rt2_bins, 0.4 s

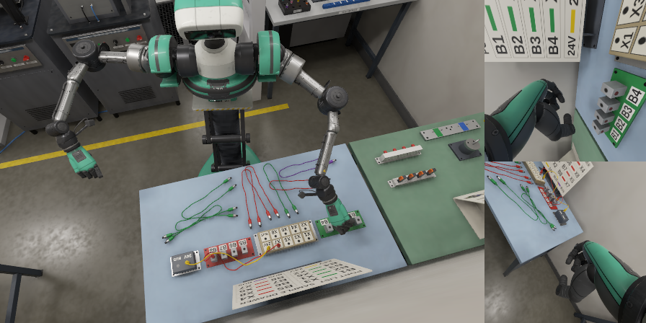R 385 -506 1080, 7 -6 -100, 77 64 1, 14, tips 17 26 106, 17 67 108, 6 43 74, -10 40 66, -21 39 59. L 595 495 984, 6 74 -67, -100 9 0, 14, tips 17 -26 106, 18 -67 107, 6 -43 74, -10 -40 66, -21 -39 60. Base. Camera 861 102 2021, -47 -1 -88, 2 100 -3

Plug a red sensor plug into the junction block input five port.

0 128 128 128 128 128 128 218 128 128 128 128 128 128 128 128 128 128 128 128 128 128 128 128 128 128 128 128 128 215 128 128 128 128 128 128 128 128 128 128 128 128 128 128 128 128 213 147
